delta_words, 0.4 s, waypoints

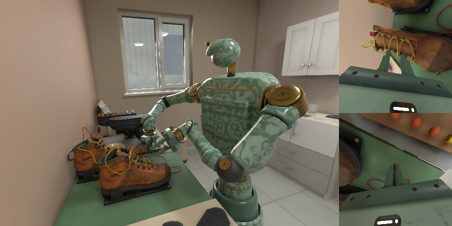R -142 468 926, 0 100 0, 56 0 83, 4. L -84 345 687, -85 46 -27, 46 89 8, 28. Base. Camera 1280, -1 22 97, 100 3 0

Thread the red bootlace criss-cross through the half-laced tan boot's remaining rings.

R up 7 near 3 ccw 4 tipright 1 close 4 L down 1 away 1 close 3 B500500500
